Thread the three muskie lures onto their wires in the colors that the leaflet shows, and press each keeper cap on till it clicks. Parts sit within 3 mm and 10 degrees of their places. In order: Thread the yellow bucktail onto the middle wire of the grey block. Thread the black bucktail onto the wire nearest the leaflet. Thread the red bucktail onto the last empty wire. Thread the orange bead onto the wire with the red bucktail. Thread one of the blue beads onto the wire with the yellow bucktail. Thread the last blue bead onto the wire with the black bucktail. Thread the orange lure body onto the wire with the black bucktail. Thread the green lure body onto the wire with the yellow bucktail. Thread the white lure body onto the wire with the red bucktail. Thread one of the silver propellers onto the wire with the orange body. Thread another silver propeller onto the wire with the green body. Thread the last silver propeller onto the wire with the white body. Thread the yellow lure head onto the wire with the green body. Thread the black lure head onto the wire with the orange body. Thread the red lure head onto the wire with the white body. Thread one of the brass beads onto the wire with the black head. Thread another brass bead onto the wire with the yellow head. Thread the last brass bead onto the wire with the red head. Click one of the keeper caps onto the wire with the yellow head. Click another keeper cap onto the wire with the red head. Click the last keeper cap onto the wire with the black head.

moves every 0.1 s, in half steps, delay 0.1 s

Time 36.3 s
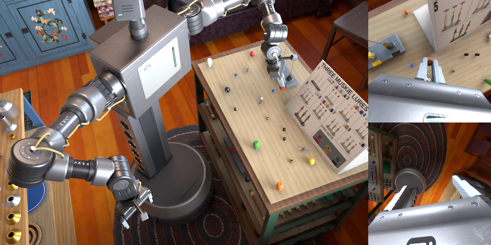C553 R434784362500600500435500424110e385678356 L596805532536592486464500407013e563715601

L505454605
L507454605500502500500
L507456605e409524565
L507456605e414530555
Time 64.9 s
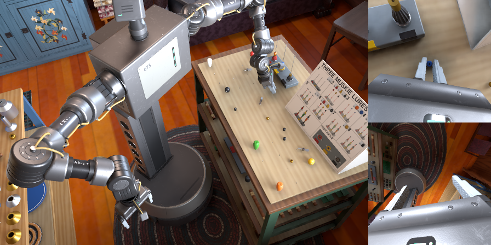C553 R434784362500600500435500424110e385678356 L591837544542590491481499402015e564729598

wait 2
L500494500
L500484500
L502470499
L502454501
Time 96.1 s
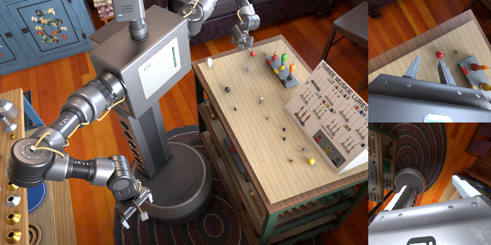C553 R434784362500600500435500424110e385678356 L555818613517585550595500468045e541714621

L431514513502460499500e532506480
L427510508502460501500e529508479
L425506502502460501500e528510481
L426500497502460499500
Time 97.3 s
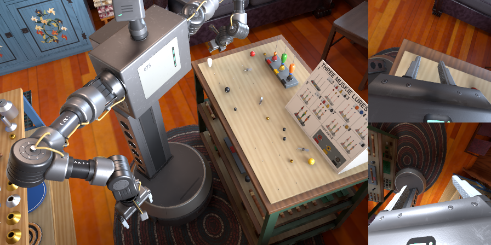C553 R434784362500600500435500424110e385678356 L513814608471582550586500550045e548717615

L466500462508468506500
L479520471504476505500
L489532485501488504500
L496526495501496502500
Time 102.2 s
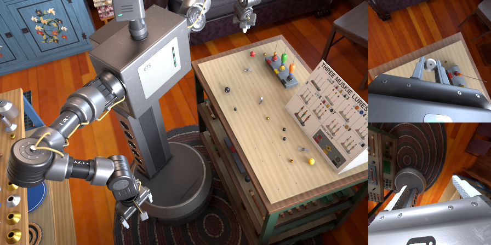C553 R434784362500600499435500424110e385678356 L563784617519585550593500464026e532680618

L574452475505538496500
L575456473505538496500
L575458473503538497500
L575464471503538497500
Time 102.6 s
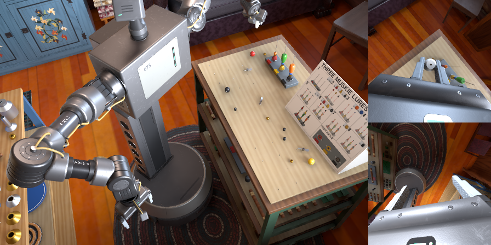C553 R434784362500600500435500424110e385678356 L580774611535582544578500437026e531677618

L574468469503538495500
L574480467503536495500
L571496466503536495500
L566522469503536495500
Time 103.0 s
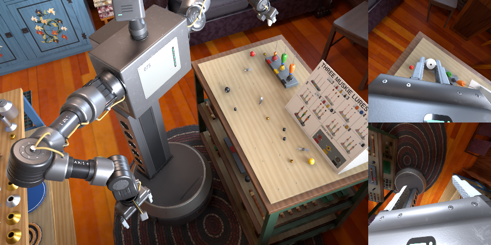C553 R434784362500600500435500424110e385678356 L594771604547581536561500421026e531680619

L557542474503534495500
L537550483501522498500
L514546492499510498500
L503530497499504498500
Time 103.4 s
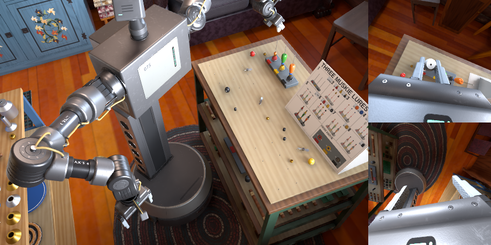C553 R434784362500600500435500424110e385678356 L602780600554579529547500412026e534687620

L499514498
hold
L498502501
hold
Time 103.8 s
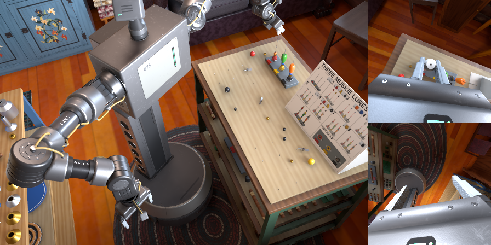C553 R434784362500600500435500424110e385678356 L602781600554579528547500411026e535688620

hold
hold
L499502498
L499504498
L500508500
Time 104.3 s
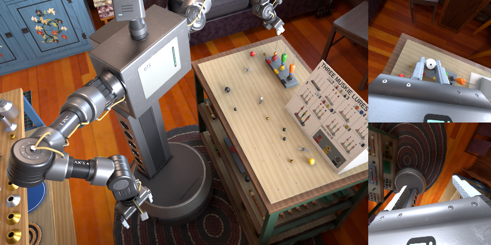C553 R434784362500600500435500424110e385678356 L602782600554579528547500411026e535688620

L500510500
L500512500
hold
hold
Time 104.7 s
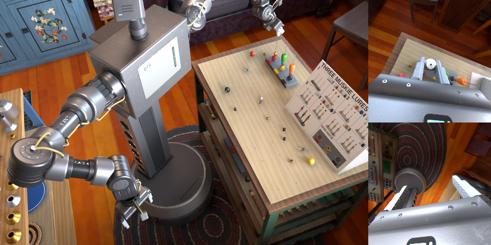C553 R434784362500600500435500424110e385678356 L602784600554579528547500411026e536689620

hold
L498518501
L498540501
L500564500
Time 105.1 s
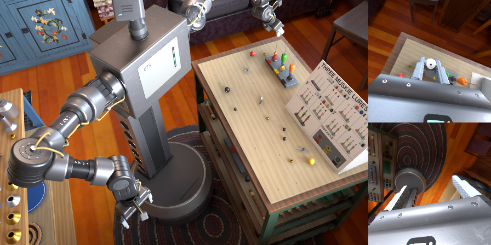C553 R434784362500600500435500424110e385678356 L602786600555579528547499411026e537691620

L500580500
L500590500
L500586500
L498566501
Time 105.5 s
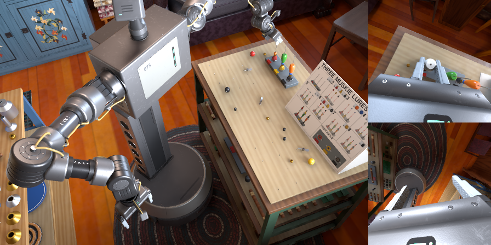C553 R434784362500600500435500424110e385678356 L602803600554579528547500412026e544700618

L498546501
L498526501
L500514500501500502515
hold
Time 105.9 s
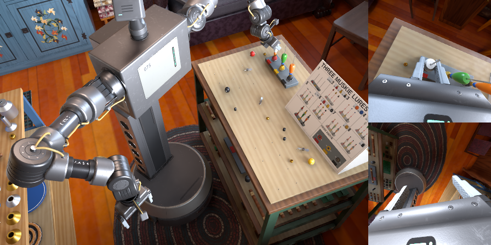C553 R434784362500600500435500424110e385678356 L602812600554579529547500412026e546705616

L500502500500500500500
hold
hold
hold
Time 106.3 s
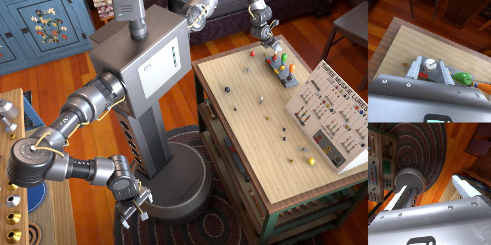C553 R434784362500600500435500424110e385678356 L602812600554579529547500412041e546705616

L499492498
L499484498
L496470495
L490460488500504500500
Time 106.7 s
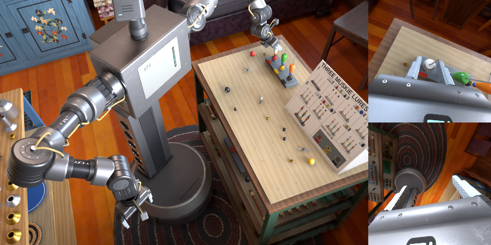C553 R434784362500600500435500424110e385678356 L602809600554579529547500412041e545703617

L476454468499508502500
L466458443497512505485e487486506
L473474418497516505500e504512499
L487492397497520505500
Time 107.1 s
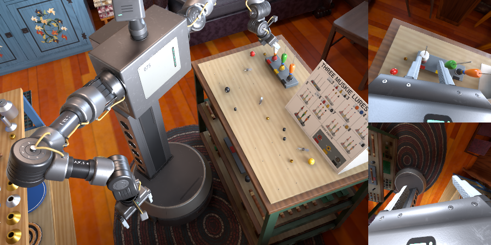C553 R434784362500600500435500424110e385678356 L596801589554581523539500408034e543700618

L502504384498522507500
L512514381498520507500
L519518383499520504500
L521520385499520504500
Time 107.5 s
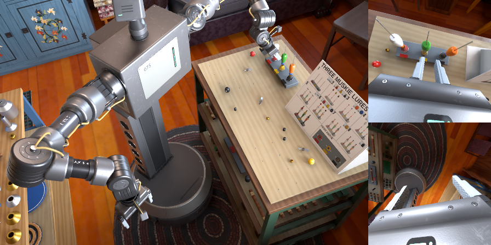C553 R434784362500600500435500424110e385678356 L597803565554583514525500403026e554715610

L524520386500520506500
L526522387500520506500
L529526389499520504500
L527528391499520504500e544546426
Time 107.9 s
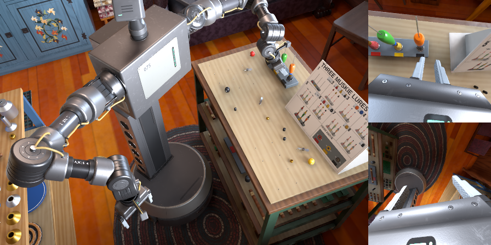C553 R434784362500600500435500424110e385678356 L602808542552586506510500401026e564732596

L524526388500520506500e548526418
L522520387500520506500e548510418
L517518386500522506500e539514417
L515514385500522506500e536510414
